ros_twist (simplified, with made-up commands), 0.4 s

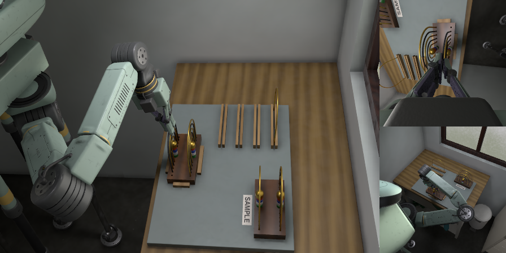R 524 153 172, 23 8 -97, -92 -30 -25, 2. Base. Camera 1046 -574 1126, -36 57 -74, 90 43 -10

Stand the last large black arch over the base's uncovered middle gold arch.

twist: {linear: {x: 0.000, y: 0.000, z: -0.038}, angular: {x: 0.00, y: 0.00, z: 0.00}}
gripper: {position: 0.000}
cmd_vel: {linear: {x: 0.000, y: 0.000}, angular: {z: 0.000}}
